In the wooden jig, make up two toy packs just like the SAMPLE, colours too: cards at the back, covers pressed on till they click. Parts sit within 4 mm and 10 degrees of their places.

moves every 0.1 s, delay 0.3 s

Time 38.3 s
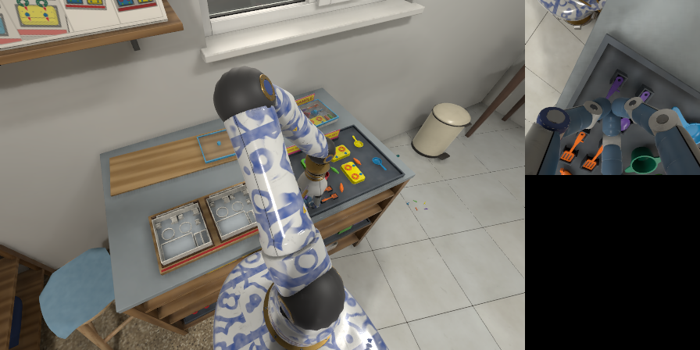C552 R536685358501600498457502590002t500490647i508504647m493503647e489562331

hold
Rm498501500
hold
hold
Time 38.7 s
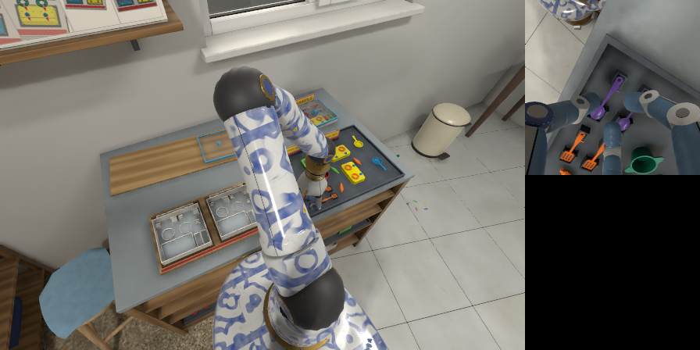C552 R536685358501600498457502590028t500477647i519511647m481511647e489562331

hold
R500492500
R500486500500499500500
R498489499500491500500
R497496499500482500500
R497506500500478500500
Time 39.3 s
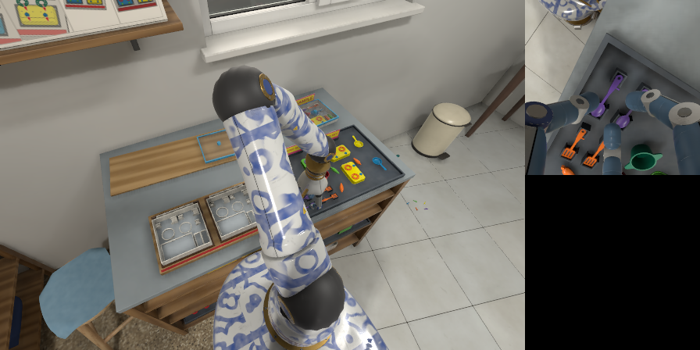C552 R536683358501600498457502590030t500477647i520511647m480511647e489561330

R498513500500478500500
R500511500500486500500
hold
hold
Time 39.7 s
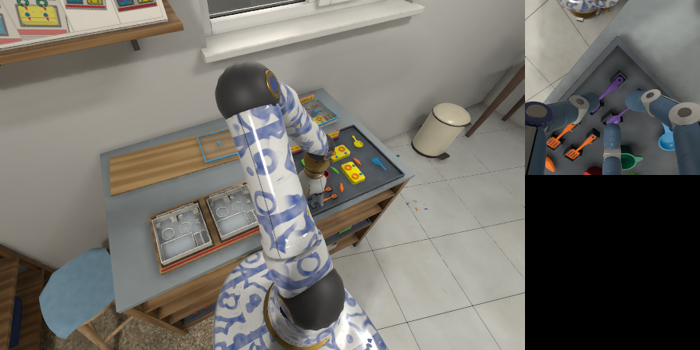C552 R535683358501600498436502576030t500477647i520511647m480511647e491558328

R500500500500500500500
R500501500
R499507500e497506505
R499514501
R498517501500500499500
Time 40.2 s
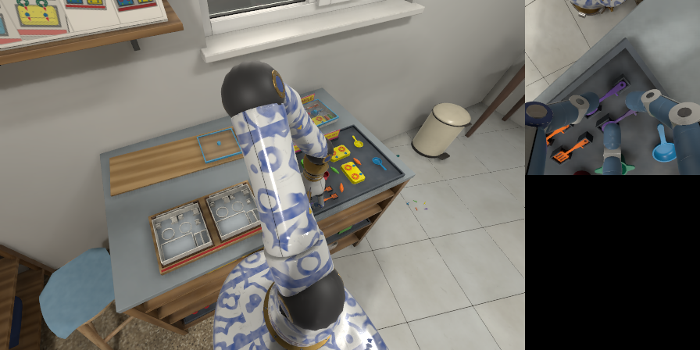C552 R535685358501600498429502571030t500477647i520511647m480511647e493559329

R499515501
R499508500
Rm497503501
Ri501500500m495504502
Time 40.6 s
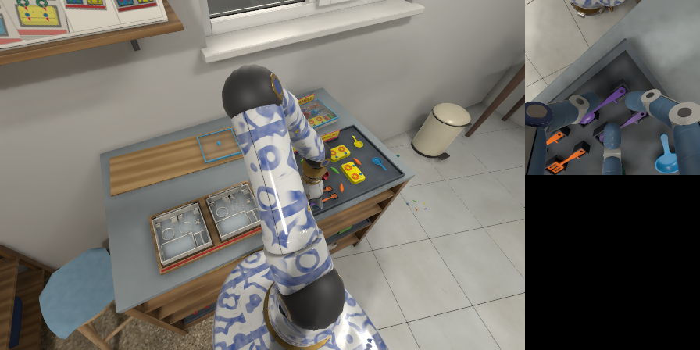C552 R534690358502600498429503571030t500477647i520512647m480512647e492562333

Rm494505503
Rt500504500i498498500m498502503
R500500501500501500500t500506500i496497500m501500502
R500499501t500506500i496497500m502500502
Rt500501500i495496500m503499501
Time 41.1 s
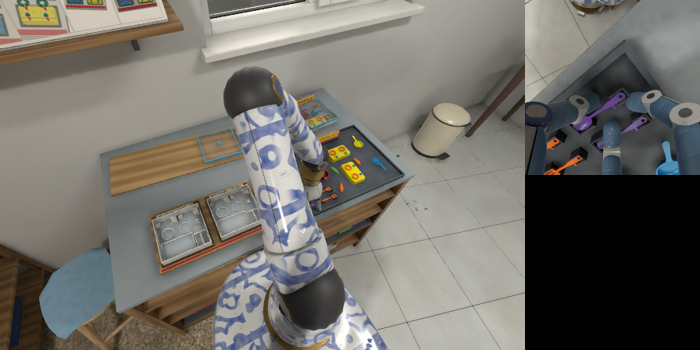C552 R534692358502600498429503571027t500477647i520512647m484509645e493563334

R500499500500501500500t500500499i495496499m504498500
Ri495496500m505497500
R501500500500501500500i495496499m505497500
Ri495496500m505497500
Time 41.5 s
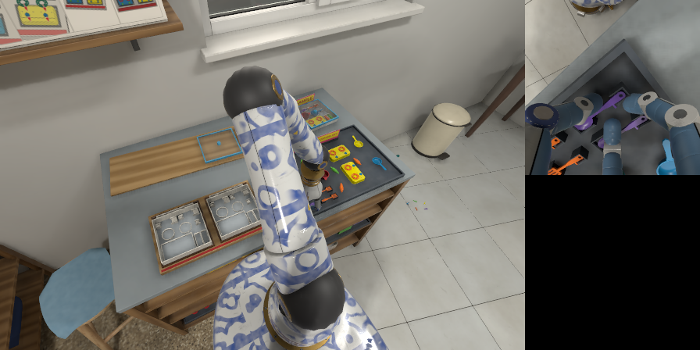C552 R534691359502600498430503571021t500480648i516510647m486508647e493563333

R500500500500501500500i495496499m505497499
R500499500i495496499m505497499
R501499500500501500500i494495499m504498500
Rt500502500i498497499m501500500
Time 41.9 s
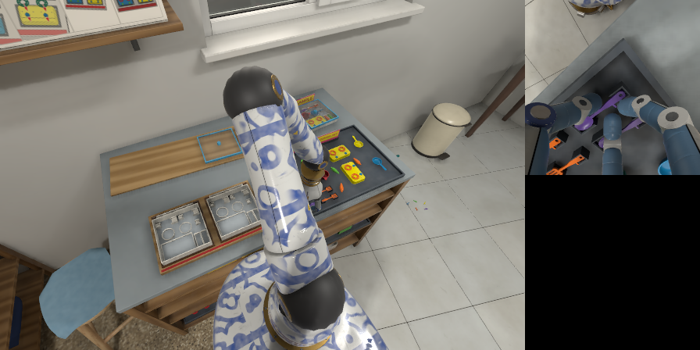C552 R534691358502600498431503572013t500479647i511508647m491505647e493563333

R501500500500502500500t500502499i498497498m501500499
R501500501500505500500t500504499i497497497m502499498
R501500501500507500500
R501500501500509500500
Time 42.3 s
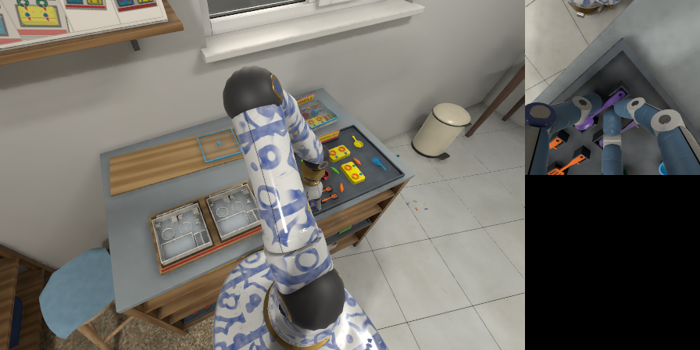C552 R534691359502600498432503573008t500480647i508506648m494503647e493563333

R501500501500510501500
R501500502500511501500
R501500502500511500500i497498499
R501500501500511500500e494505501
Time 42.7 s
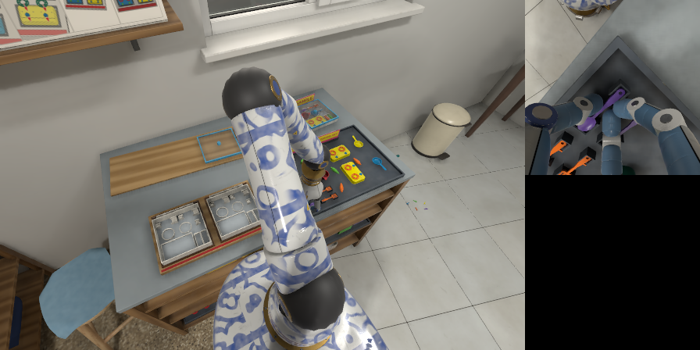C552 R535691359502600498440503580007t500481647i507505647m495502646e492564334

R502500500500509500500
R502500499500505500500
hold
R501500498
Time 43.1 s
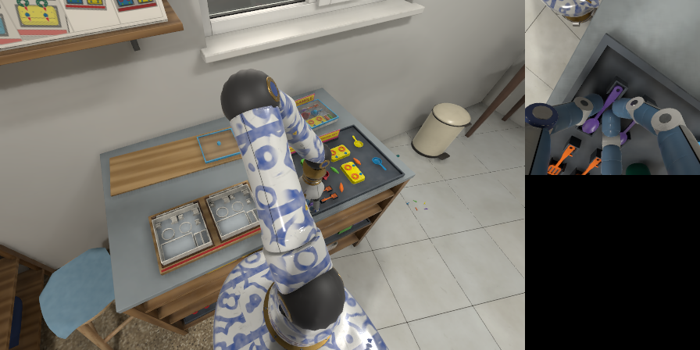C552 R535691359501600498454502589006t500481647i508504647m495502646e491565334

R501500497
hold
hold
hold
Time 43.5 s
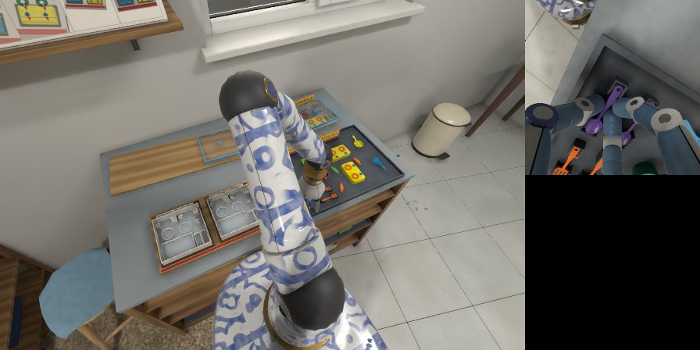C552 R536691359501600498458502591006t500482647i508504647m495503646e491565334

hold
R501501500t500502499i495497498m503498499
R501502500t500503499i494496497m504497498
Rm505497498
R500502500t500504499
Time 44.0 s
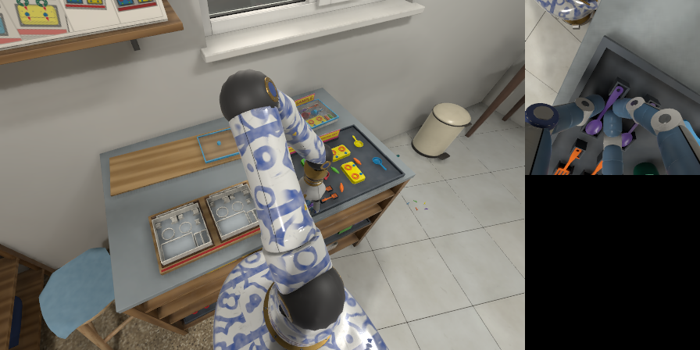C552 R536691358501600498458502591006t500482647i508505647m495503646e491565334

Ri493496496
hold
hold
hold
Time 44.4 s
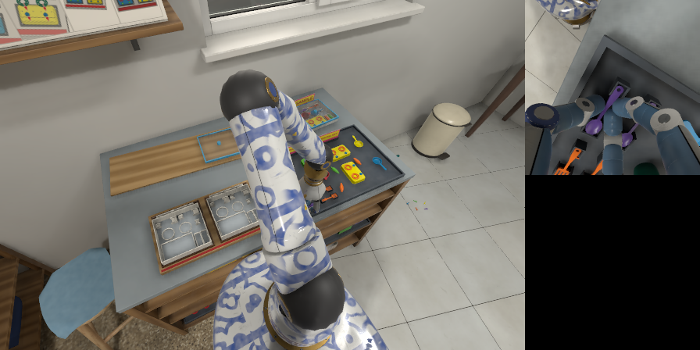C552 R536691359501600498458502591004t500483647i508504647m496503646e491565335

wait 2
R500500499
R501498499
R501496500
R500495500m505497497
R500495500
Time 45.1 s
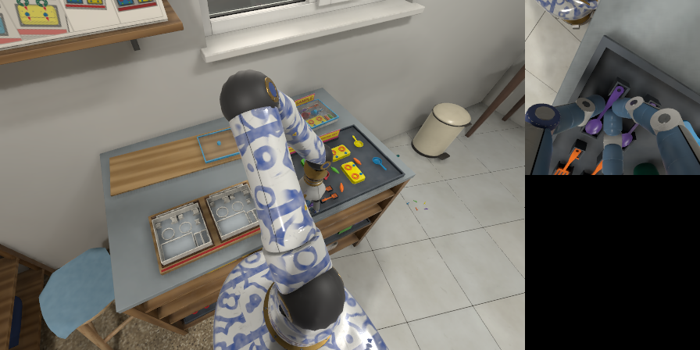C552 R536691358501600498458502591004t500483647i508504647m496503646e491565334

R500495500
R500494500m505499498
R500493500
R500491500i493498497m505499498
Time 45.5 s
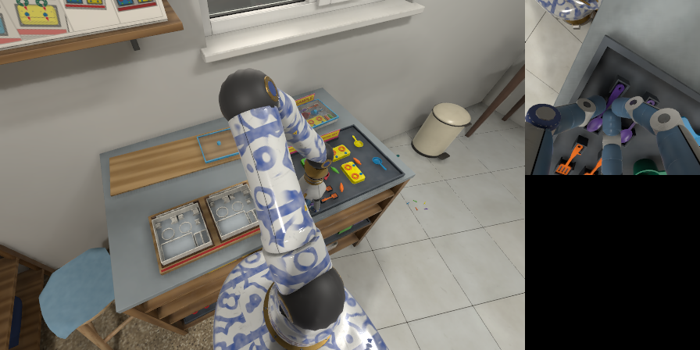C552 R536689358501600498458502591002t500485646i508503647m496501646e491564333

R500491500t500503501i496500500m501501501
R500494500
R500498500t500504501
Rt500505500
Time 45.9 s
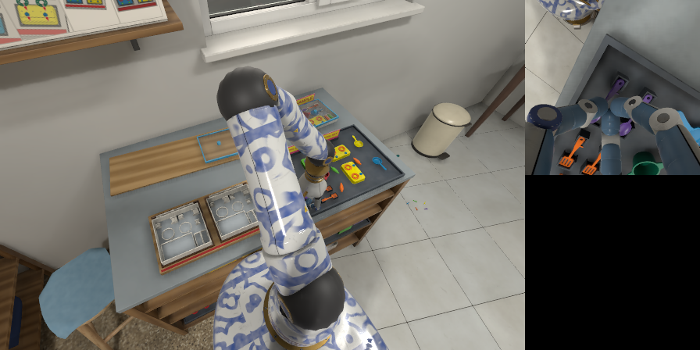C552 R536686358501600498458502591001t500486646i508502647m496500646e490562332

Rt500503500i500501499m498502499
Rt500497499i505504498m494505498
Rt500490499i510506498m489507499
Rt500487500i512507500m487508500
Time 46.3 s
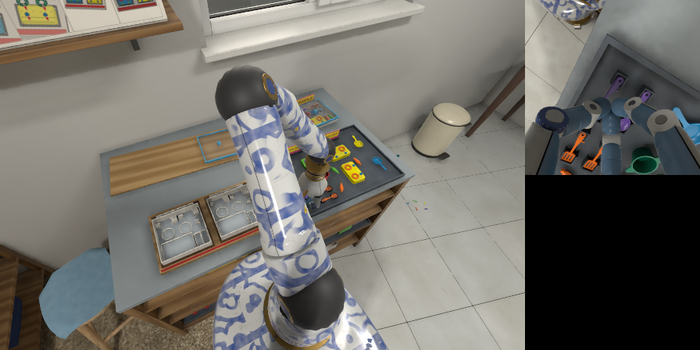C552 R536685358501600498458502591001t500489647i507503648m494502648e490561331

Ri509505500
Rt500495500i505503500
hold
hold
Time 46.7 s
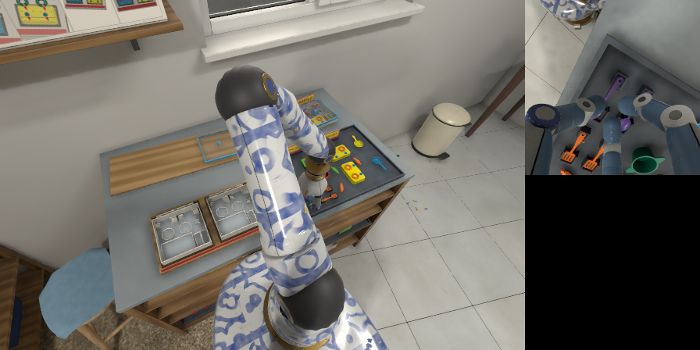C552 R536685358501600498458502591020t500481647i515509646m485509647e490561331

hold
hold
R500492500
R500485500500499500500
R498488499500491500500
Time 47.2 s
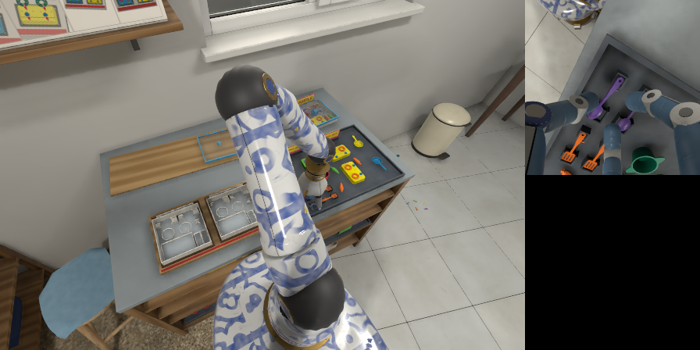C552 R536685358501600498458502591031t500476647i520512647m479512647e490561331

R496497499500483500500
R496507499500478500500
R498513499500478500500
R499510500500486500500
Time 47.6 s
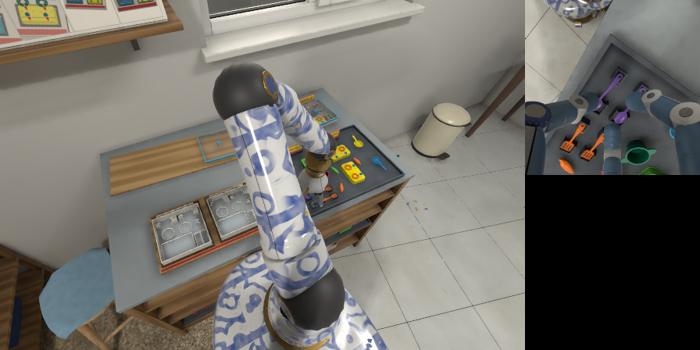C552 R535681358501600499450502587031t500476647i520512647m479512647e490558328

hold
hold
R500500500500500500500
R500501500
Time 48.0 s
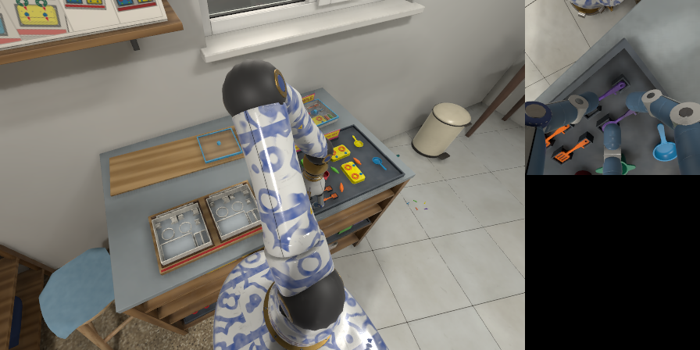C552 R534685358502600498430502571031t500476647i520512647m479512647e493558329

R500507500e498507506
R500514500499499500500
R500517501
R500515501500500500500
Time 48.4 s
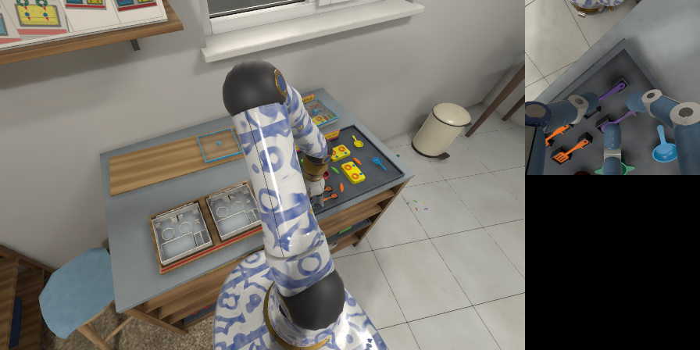C552 R534685358502600499430502571031t500476647i520512647m479512647e493558329

R501511500
R502509500i503503504
Ri503503506
Ri504504506
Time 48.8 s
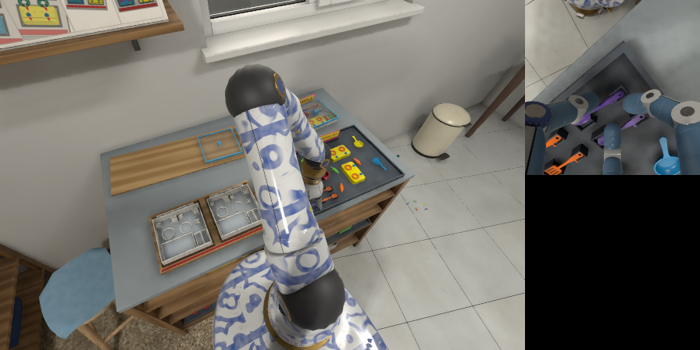C552 R534690359501600497429503571029t500476647i518509643m479512647e494562333

Ri504504507
Ri505505508
Ri506505508
Ri507506508
hold
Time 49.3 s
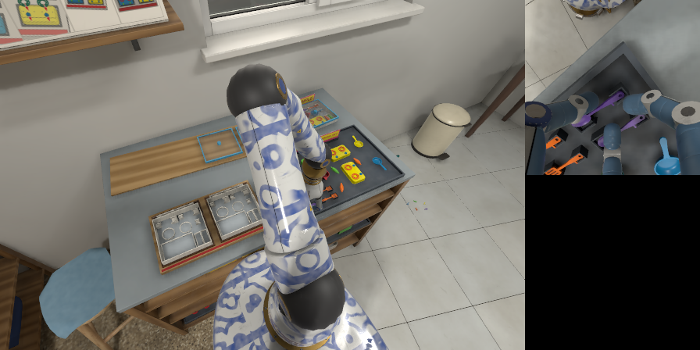C552 R534690358500600497429502571029t500476647i518510643m480512647e494562334

Ri508507508
Ri509507508
Ri510508508
R502510501
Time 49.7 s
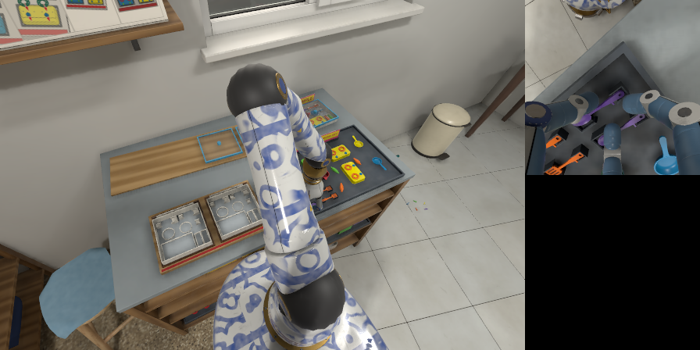C552 R534690359500600497429502571029t500476647i518510644m480512647e494562333

R502502500i511509508
R501492501501501497500t500502500i506505505m502499500
R498487510501509497500t500504499i497499499m505497499
R495486519501517498500t500502500i497498497m502499500
